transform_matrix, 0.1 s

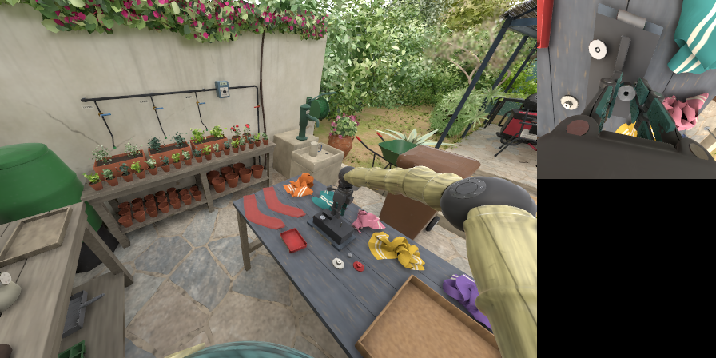R 885 192 136, 0 0 -100, 95 -30 0, 25. Base. Camera 120 55 811, 65 51 -56, 62 -78 0
matrix: 0.304 0.953 0.001 0.885 0.953 -0.304 -0.002 0.192 -0.002 0.002 -1.000 0.136; gripper: 0.025
base: 0.000 0.000 0.000

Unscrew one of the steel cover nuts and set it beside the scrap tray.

matrix: 0.304 0.953 -0.004 0.833 0.953 -0.304 -0.003 0.198 -0.004 -0.003 -1.000 0.137; gripper: 0.020
